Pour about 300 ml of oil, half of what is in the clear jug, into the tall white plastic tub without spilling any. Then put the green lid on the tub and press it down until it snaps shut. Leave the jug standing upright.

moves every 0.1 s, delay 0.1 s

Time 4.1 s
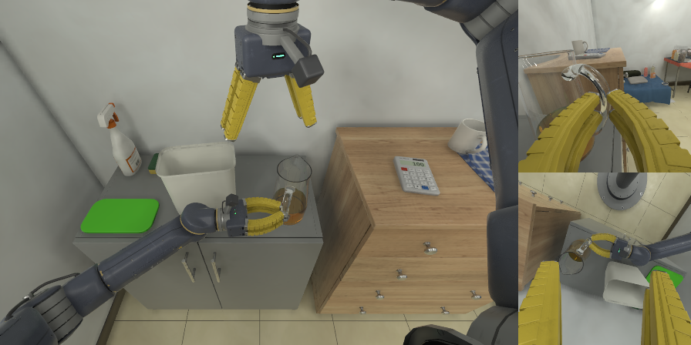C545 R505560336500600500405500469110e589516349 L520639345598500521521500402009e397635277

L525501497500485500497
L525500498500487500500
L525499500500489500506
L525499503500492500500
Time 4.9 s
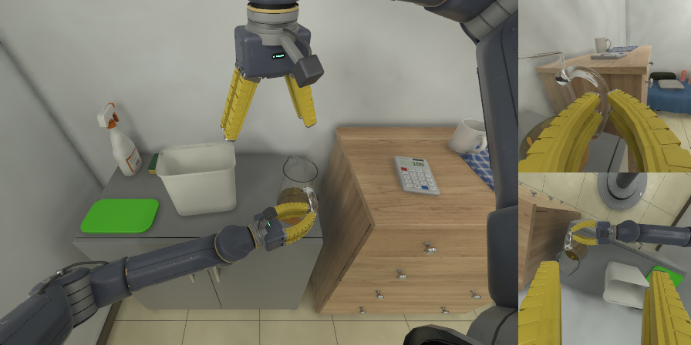C545 R505560336500600500405500469110e589516349 L539639347591500542542500409013e405630289

L504501502
L496500498500500500515
L486500494
L477500491500500500527
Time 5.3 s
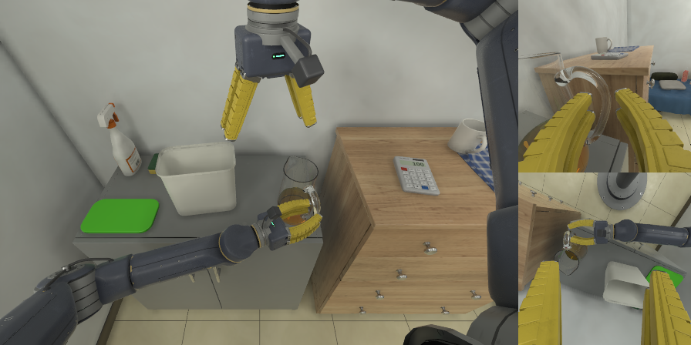C545 R505560336500600500405500469110e589516349 L536639346591500542542500409040e404630289

L471500492
L471499498500500500535
L473498508
L475497519500500500536
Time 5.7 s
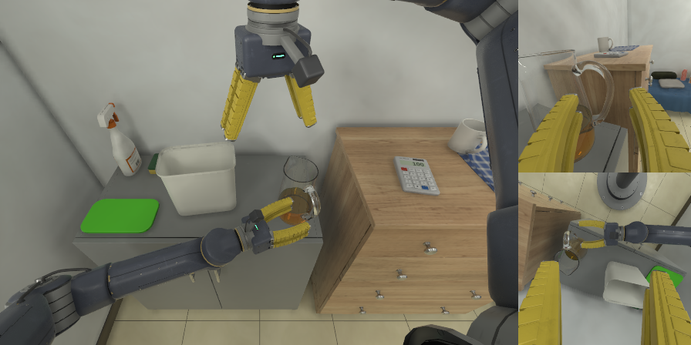C545 R505560336500600500405500469110e589516349 L525638345591500542542500409081e395631281

L477497525
L478496528500500500519
L479497527
L481497526
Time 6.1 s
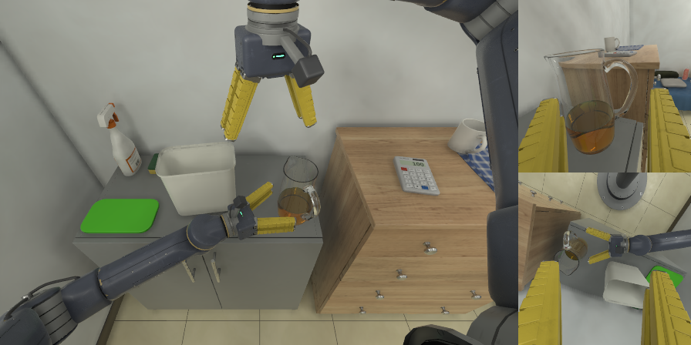C545 R501564333500600500405500470110e585520346 L512641353591500542542500409110e391638275

L485498521
L490498515
L494499508
hold
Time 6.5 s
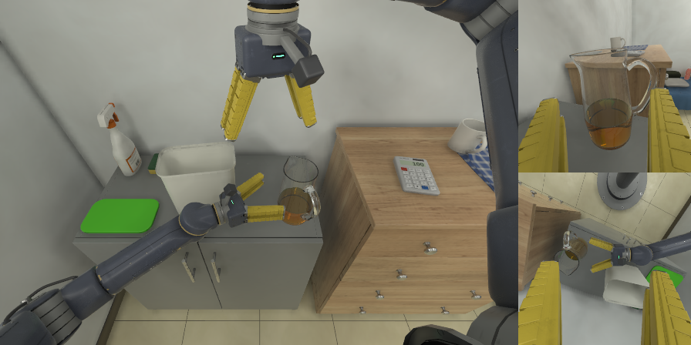C545 R505560336500600500405500469110e589516349 L511636362591500542542500409110e396635277

hold
hold
L503500501
L507500502
L513500505
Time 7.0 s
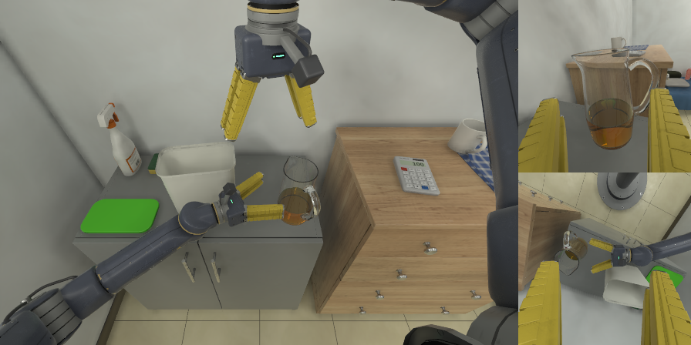C545 R505560336500600500405500469110e589516349 L512636363591500542542500409110e397635278

L517501507
L522500509
L525500510
L525500511
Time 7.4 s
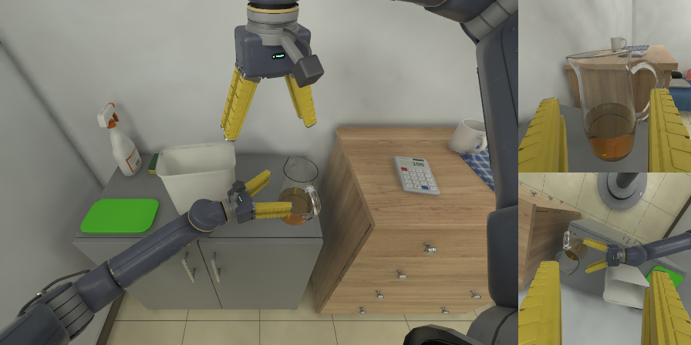C545 R505560336500600500405500469110e589516349 L519636366591500542542500409110e404635283

L523500510
L520500509
L517500508
L513501506
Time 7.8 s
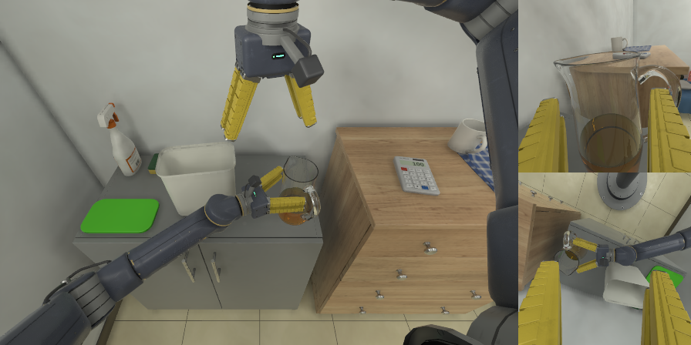C545 R505560336500600500405500469110e589516349 L529636371591500542542500409110e412635287

L510500504
L507500503
L505500502
hold
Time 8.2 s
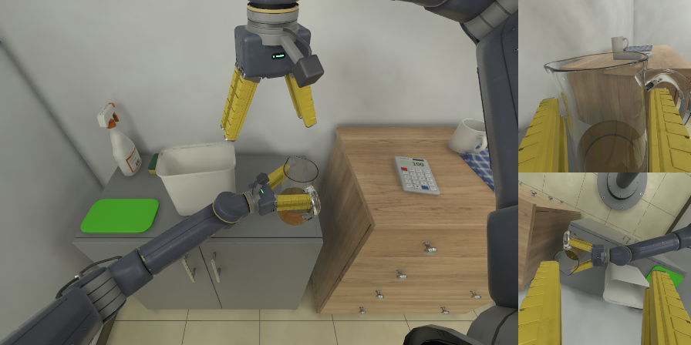C545 R505560336500600500405500469110e589516349 L533636372591500542542500409110e415634289

hold
L499500500500500500460
L500500500500500500460
L500500500500500500460
hold
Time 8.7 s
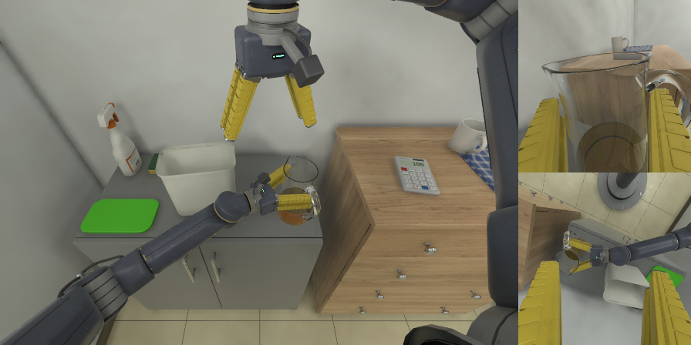C545 R505560336500600500405500469110e589516349 L533636372591500542542500409109e415634289

hold
L499500500500500500490
L499500501500500500490
L499500501500500500490
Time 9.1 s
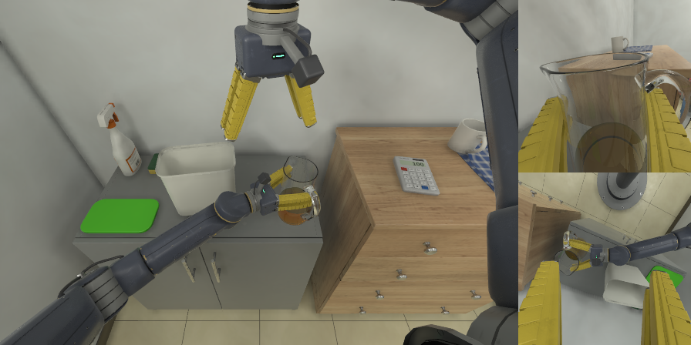C545 R501564333500600500405500470110e585520346 L529640369591500542542500409100e411639287

hold
L499498501
L499496501
L499492501
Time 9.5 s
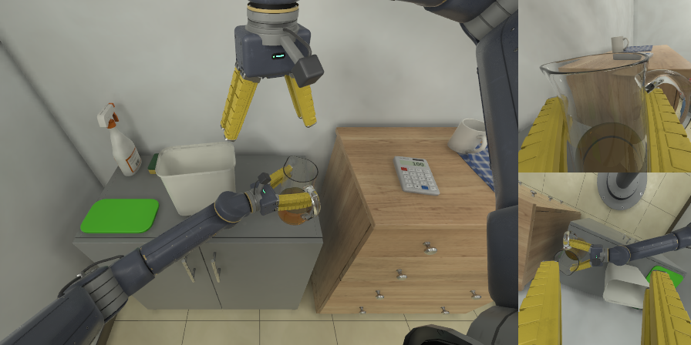C545 R501564333500600500405500470110e585520346 L529640369591500542542500409100e411638287

L499487500
L500482500
L501480500
L501482500500501500490
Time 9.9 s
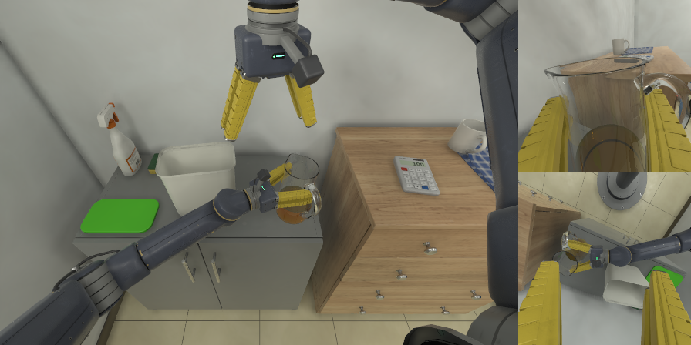C545 R505560336500600500405500469110e589516349 L533632372590500543543500410099e412630292

L500483500500500500490
L499488500500500500490
L500491500
L500493500
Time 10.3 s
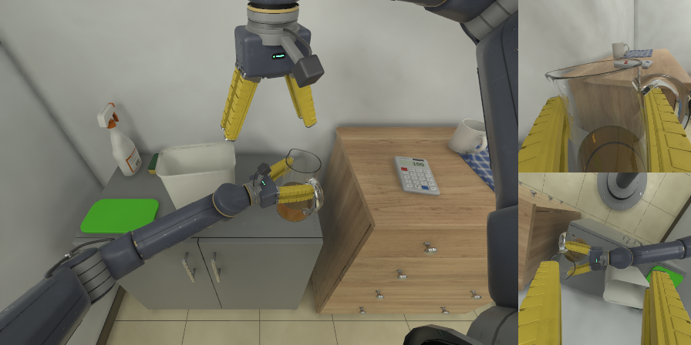C545 R505560336500600500405500469110e589516349 L533627372591500543543501409099e410626296

hold
hold
L500499500499500500500
hold
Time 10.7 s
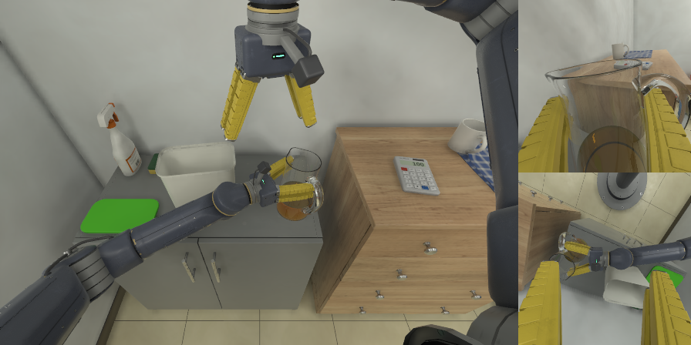C545 R501564333500600500405500470110e585520345 L529631369591500542542500409098e405629294

hold
L500499500
L500501500500500499500
L500503500501500499500
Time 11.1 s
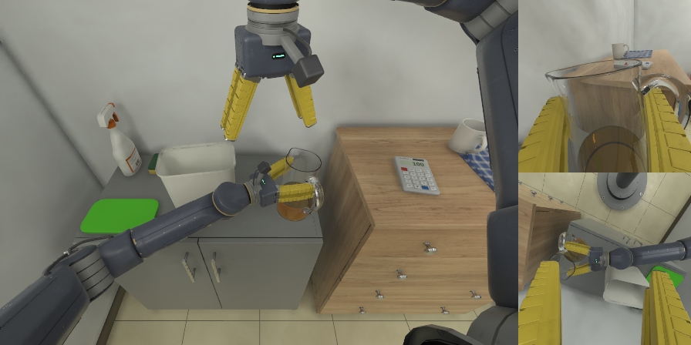C545 R501564333500600500405500470110e585520345 L529631369591500542542500409098e406630293

L500506499502500498500
L499508499502500498500
L499510498502500497500
L499508499502499497500
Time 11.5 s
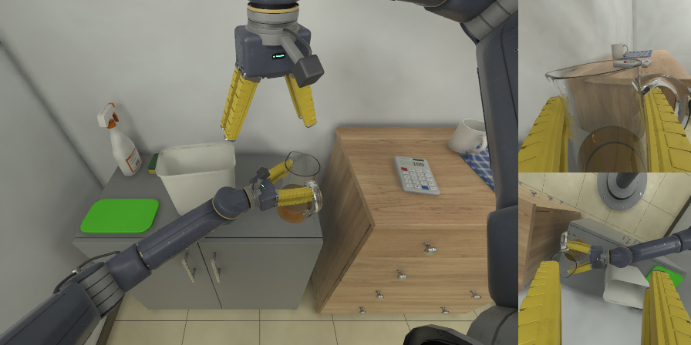C545 R501564333500600500405500470110e585520345 L529635369591496542542502409098e411639286

L500508499502499498500
L500505499
L500504499501500499510
L500501499
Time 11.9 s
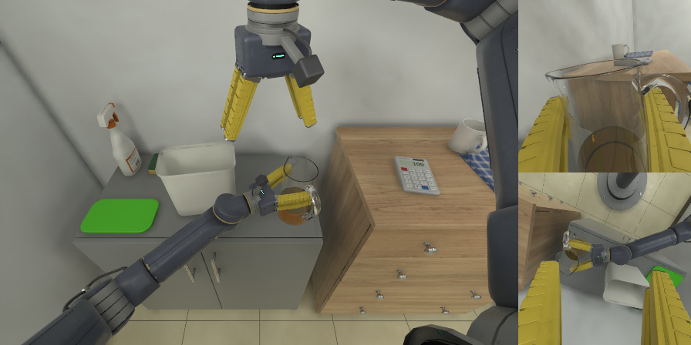C545 R501564333500600500405500470110e585520345 L529638368590493542542504410098e415644281

hold
hold
hold
hold
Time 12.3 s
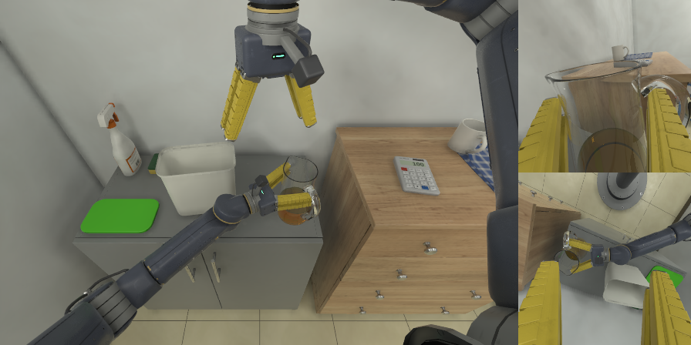C545 R505560336500600500405500469110e589516349 L532634372590493543543504410109e420641283

hold
hold
hold
hold
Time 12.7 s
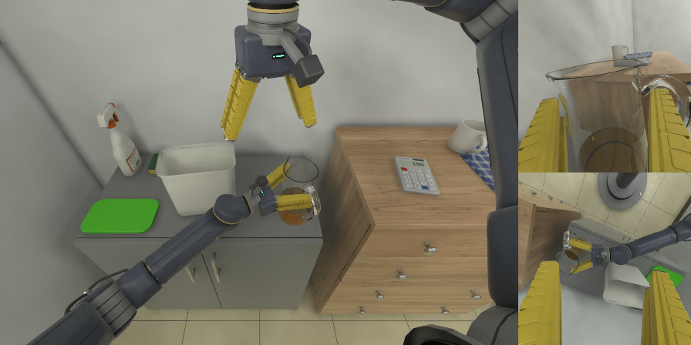C545 R505560336500600500405500469110e589516349 L532634371590493543543504410110e420641283

hold
L501501501499500501500
L501502502498499502500
L502501503497498502500
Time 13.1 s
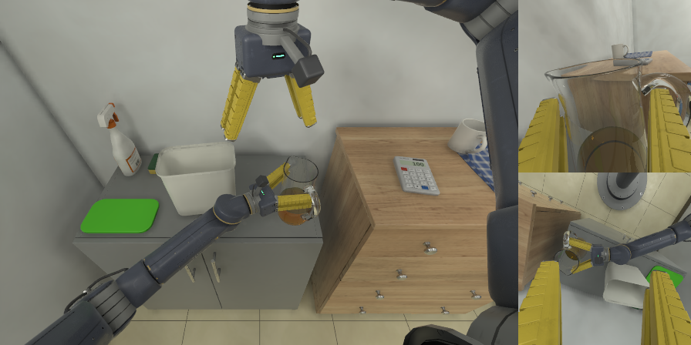C545 R505560336500600500405500469110e589516349 L532635372590495543543503410110e419639284

L502501502496498502500
L503501502497498502500
L502502502497498502500
L501502501498499502500
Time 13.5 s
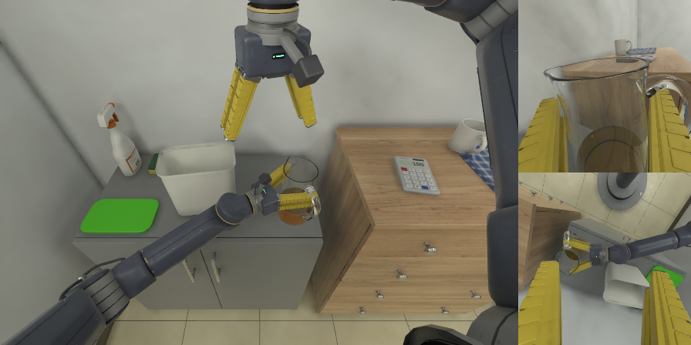C545 R505560336500600500405500469110e589516349 L534635372589499546546500411110e415634289

hold
hold
L500500500500500500460
L500500500500500500460
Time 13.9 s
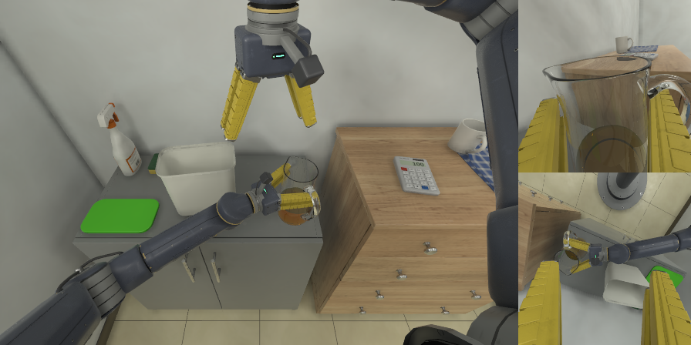C545 R505560336500600500405500469110e589516349 L533635373589500546546500411110e414633291

L500500500500500500460
hold
L499500500500500500490
L499500500500500500490
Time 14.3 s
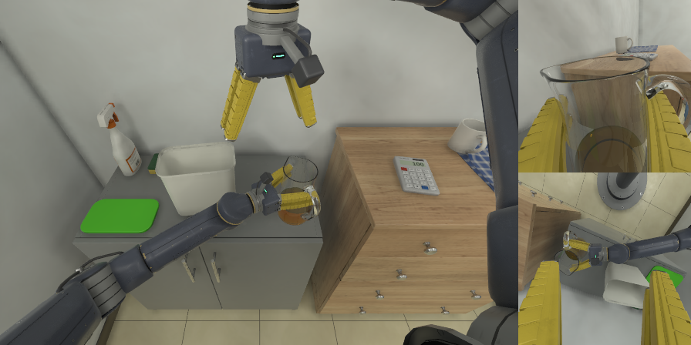C545 R501564333500600500405500470110e585520346 L530639370589500546546500411100e410637289

L499500500500500500490
L499498500
L499496500
L499492500
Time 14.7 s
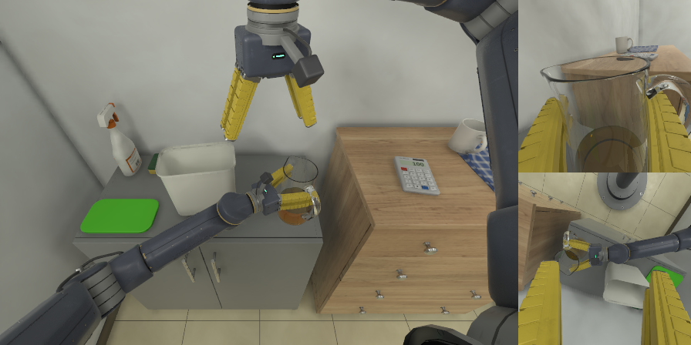C545 R501564333500600500405500470110e585520345 L530639370589500546546500411100e410637289

L499487500
L501481500
L501479501
L500480501
